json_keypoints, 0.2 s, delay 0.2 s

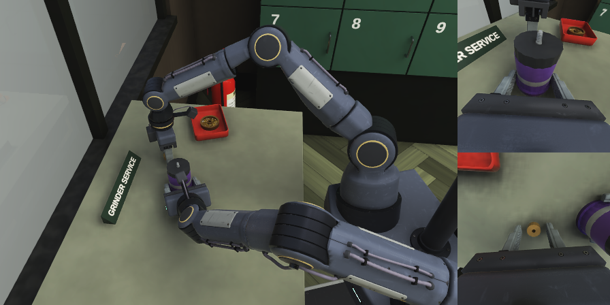R 546 -457 18, 0 0 -100, -12 99 0, 48. L 523 -332 15, 8 -91 -42, -100 -9 0, 68. Base. Camera 540 377 845, -15 -69 -71, -97 22 -1
{"right": {"points": [546.3, -457.1, 137.5, 550.3, -490.8, 17.5, 542.4, -423.2, 17.5]}, "left": {"points": [513.4, -223.8, 65.2, 479.1, -336.4, 15.4, 567.2, -328.4, 15.0]}, "base": [0.0, 0.0, 0.000]}

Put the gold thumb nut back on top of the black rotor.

{"right": {"points": [546.3, -457.5, 136.4, 548.0, -471.4, 16.4, 544.7, -443.4, 16.4]}, "left": {"points": [512.8, -224.3, 63.1, 483.7, -336.2, 12.4, 562.0, -329.0, 12.3]}, "base": [0.1, -0.1, 0.001]}
